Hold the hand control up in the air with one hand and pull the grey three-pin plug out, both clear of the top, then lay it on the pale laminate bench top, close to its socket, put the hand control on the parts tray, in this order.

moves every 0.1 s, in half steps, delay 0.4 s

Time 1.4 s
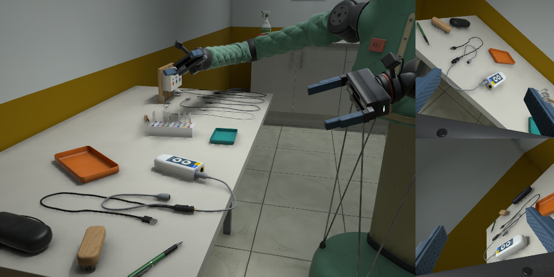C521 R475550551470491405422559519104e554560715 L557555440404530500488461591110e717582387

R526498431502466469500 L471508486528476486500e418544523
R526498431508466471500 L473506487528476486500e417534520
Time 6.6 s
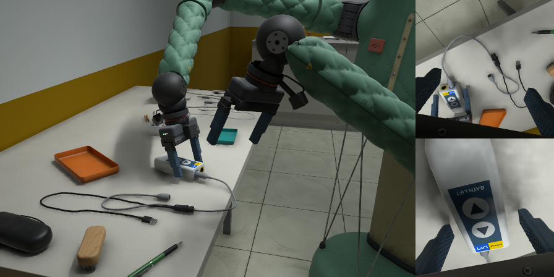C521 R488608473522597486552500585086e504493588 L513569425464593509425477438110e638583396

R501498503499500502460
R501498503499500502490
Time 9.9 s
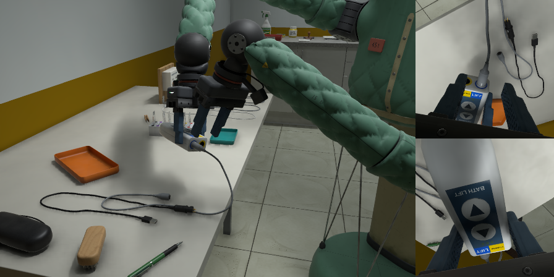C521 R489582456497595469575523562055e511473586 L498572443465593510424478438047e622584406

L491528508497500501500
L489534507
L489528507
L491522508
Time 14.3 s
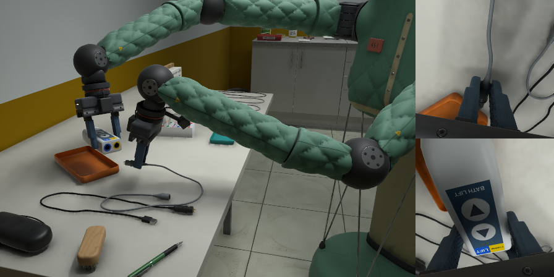C521 R431591475514597478575503566055e503506583 L455601463474597503485499401014e589586442

L504512501
L502502501500500500523
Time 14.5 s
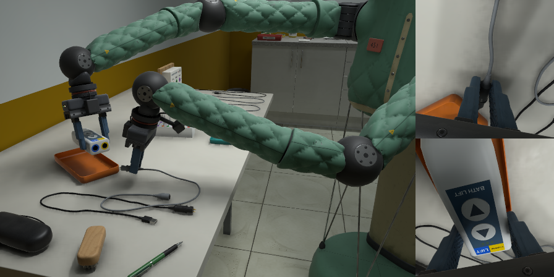C521 R424593477517596479575501566055e504512577 L452605464475597502489500401014e587586445

R504496499
hold
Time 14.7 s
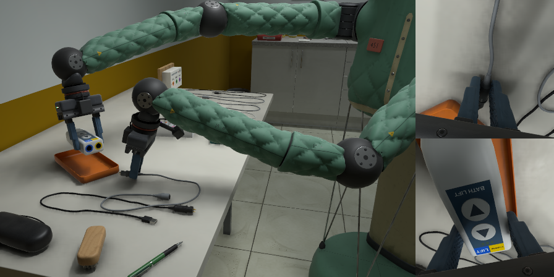C521 R420593478518596481575499566055e505514574 L452608464474597503489500401014e588588446

hold
hold
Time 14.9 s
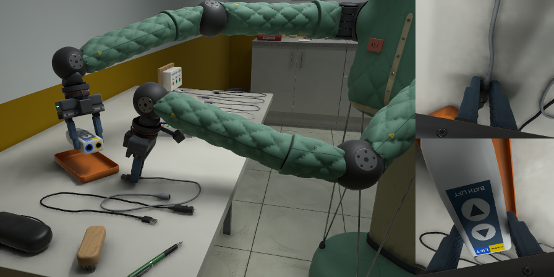C521 R420593479517597481575500566055e505514574 L452610464474597503489500401014e589589446

L503494499
hold
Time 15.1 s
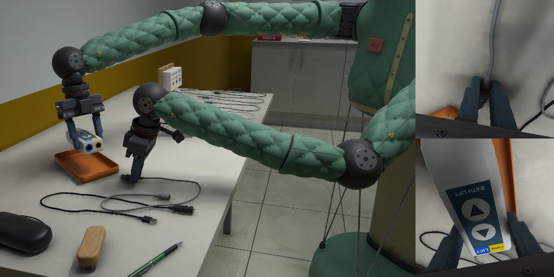C521 R420593479517597481575500566055e505514574 L452611464474597502489500401020e588589446

hold
hold
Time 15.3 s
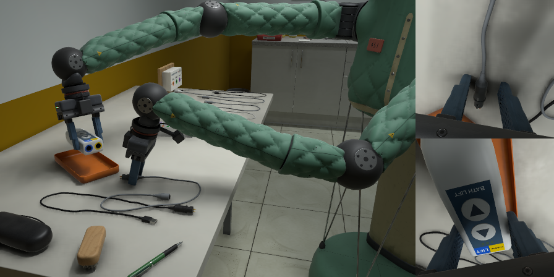C521 R420593478517597481575500566055e505514574 L452611464474597503489500401037e588589446

hold
hold
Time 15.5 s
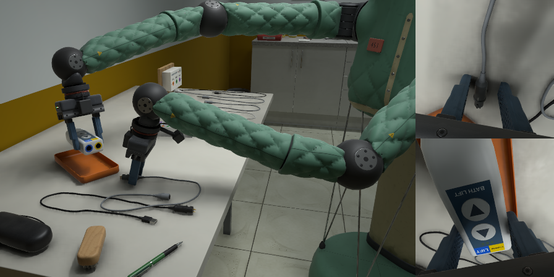C521 R420593478517597481575500566055e505514574 L452610464474597503489500401037e588589446

L505496498
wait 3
R506514500 L509474499
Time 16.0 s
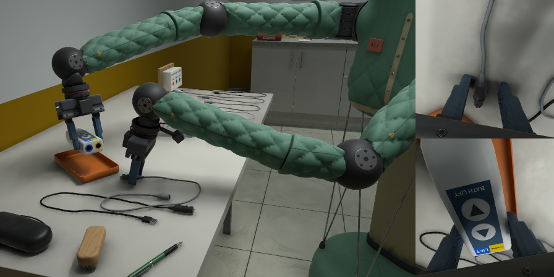C521 R420593479517597481575500566055e505514574 L452610464474597503489500401037e588589446

R506534500 L518452498
R507544498500498500500 L532434494499498502500
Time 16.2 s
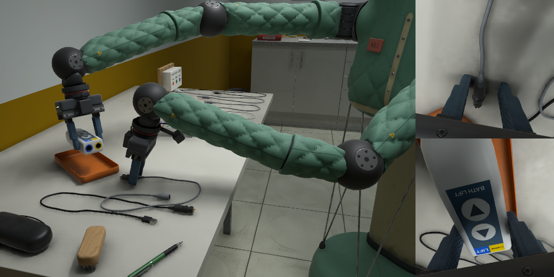C521 R420593479517597481575500566055e505514574 L453610464474597503489500401037e589589446

R504538499 L546430490497498503500
R506528500 L562430485494498504500
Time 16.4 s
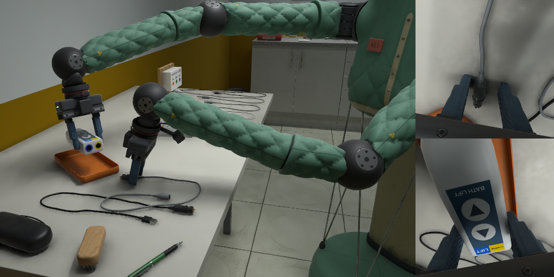C521 R420593479517597481575500566055e505514574 L453610464474597503489500401037e589589446

R508522503 L573434483492498506500
R508516503 L576440481491498508500
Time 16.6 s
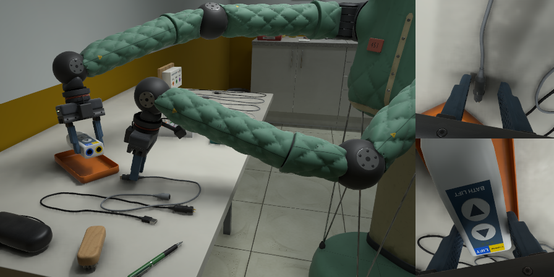C521 R420597478517597481575500566055e505517573 L454606464474597503489500401037e589588444

R506516502 L572444482492498506500
R506508502 L557454488494498504500
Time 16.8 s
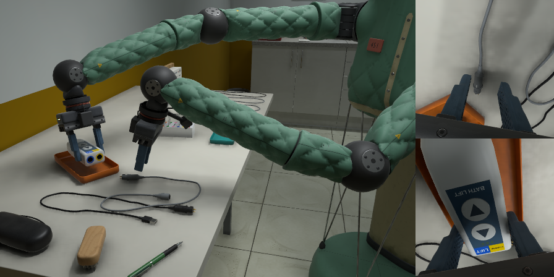C521 R420602478518596480575500566055e506520571 L459598463473596501490498401037e591588441

L544464490497498503500
L523482495497500501500
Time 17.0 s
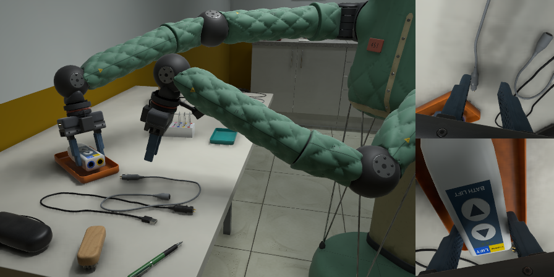C521 R420605478518596480575500566055e506522571 L466592461471596498491495401037e595590437

R505496504499500502514 L510492497
hold
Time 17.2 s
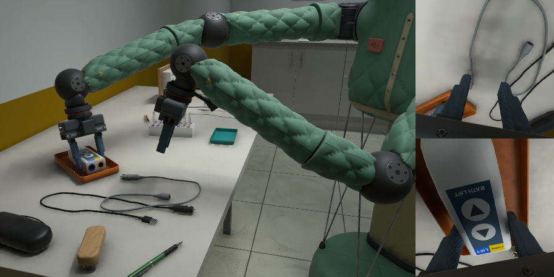C521 R420607478518596480575500566055e506524570 L474586459468595495492492401037e600591432

hold
hold
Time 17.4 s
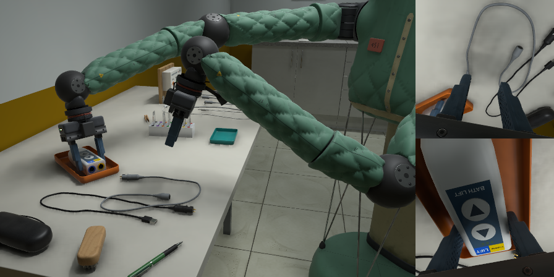C521 R421608478518596481575500566055e506524570 L478582458466594493493490401037e602592430

hold
hold
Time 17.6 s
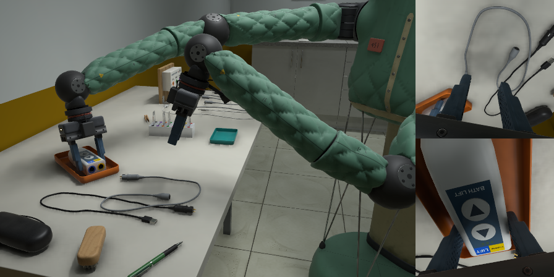C521 R421608478517596480575500566058e506524570 L479581458466594493493490401037e603591429

hold
hold
L501496504
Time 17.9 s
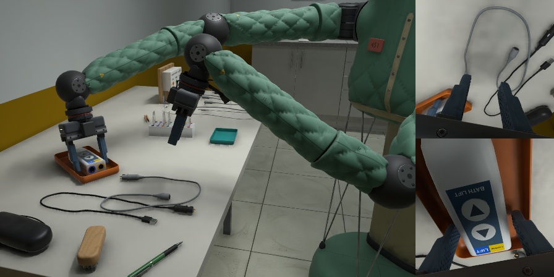C521 R421608478517597480575500567069e506524571 L479581458466594493493490401037e603591429

hold
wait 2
R502476505
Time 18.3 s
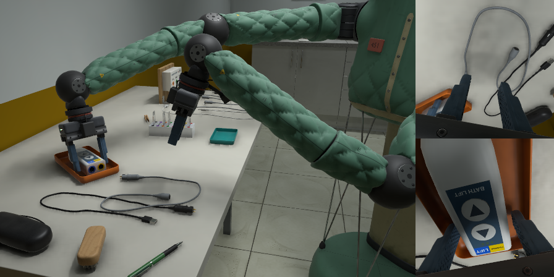C521 R421608478517597480575500567069e506524571 L479581458466594493493490401037e603591429

R499454510
R493436515501502504500
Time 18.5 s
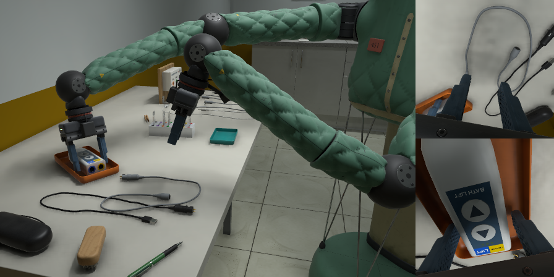C521 R420608478517597480575500566069e506524571 L479581458466594493492490401037e602591429

R489428515501502511500
R485422518502504520500
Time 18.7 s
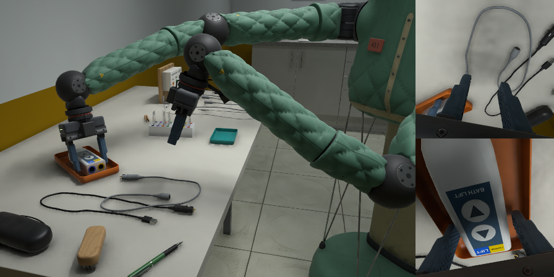C521 R420608478517597480575500566069e506524571 L479581458466594493492490401037e602591429

R483418518502506524500e501450511
R485428514501504522500e506460502
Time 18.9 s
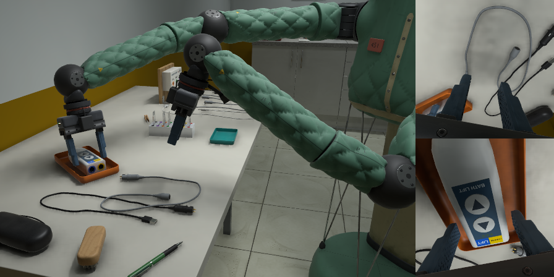C521 R419603479517597480575501566069e505522572 L479581458466594493492490401037e602591429

R489444509501502517500e507478492
R496470507501502509500
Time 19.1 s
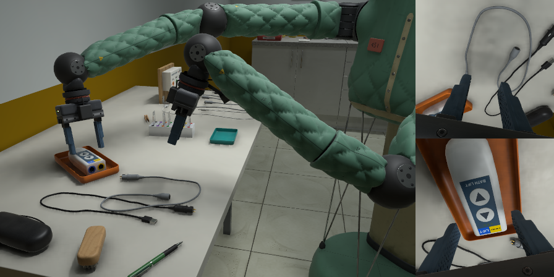C521 R418595481512597480575504565069e504516576 L479581458466594493493490401037e602591429

hold
hold
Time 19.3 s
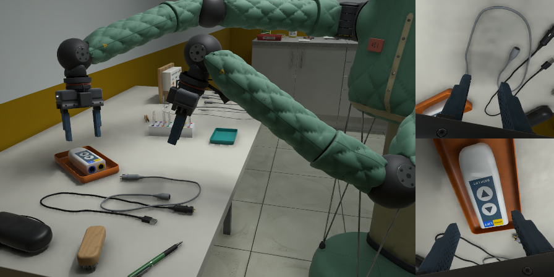C521 R416587482502598481576511564069e504507581 L479581458466594493493490401037e602591429

hold
hold
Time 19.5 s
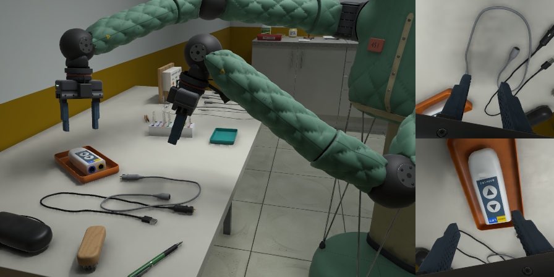C521 R414582483497598481576515563069e504501584 L479581458466594493493490401037e602591429

hold
hold
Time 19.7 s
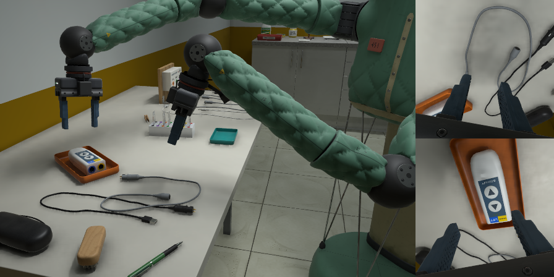C521 R414582483496598481576515563069e504500584 L479581458467594493492490401037e602591429

R507494498
hold
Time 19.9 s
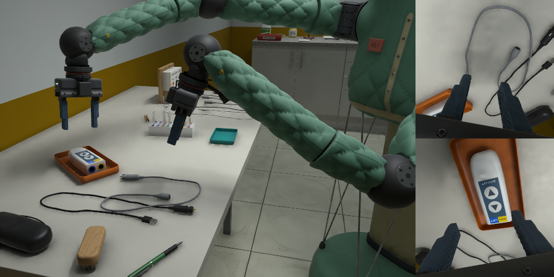C521 R414582483497598481576515563069e504500584 L479581458467594493492490401037e602591429

hold
hold
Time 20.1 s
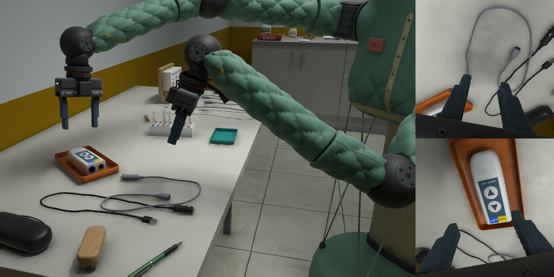C521 R414582484497598481576515563069e504500584 L479581458466594493492490401037e602591429

hold
hold
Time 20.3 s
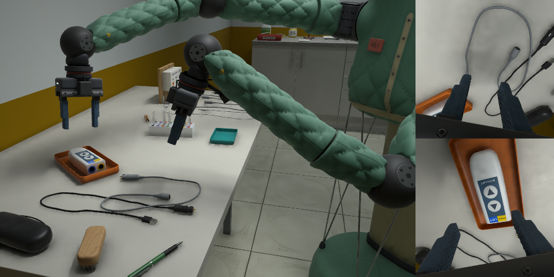C521 R415581483497598481576515563069e504500584 L479581458466594493493490401037e602591429

hold
hold
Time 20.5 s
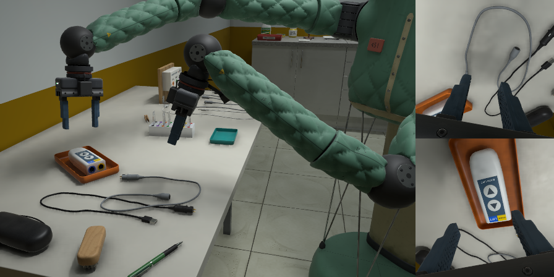C521 R415581483497598481576515563069e504500584 L479581458466594493493490401037e602591429

hold
hold
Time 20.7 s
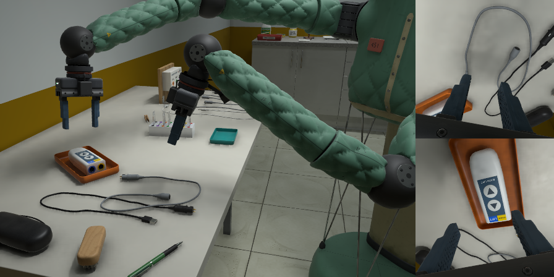C521 R415581483497598481576515563069e504500584 L479581458466594493493490401037e602591429

hold
hold
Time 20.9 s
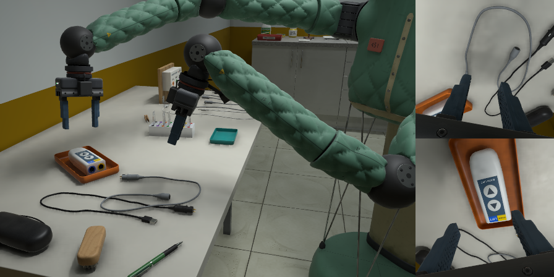C521 R415581483497598481576515563069e504500584 L479581458466594493493490401037e602591429

hold
hold
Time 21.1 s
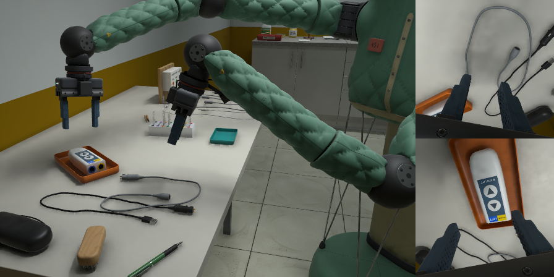C521 R415581483497598481576515563069e504500584 L479581458466594493493490401037e602591429

done
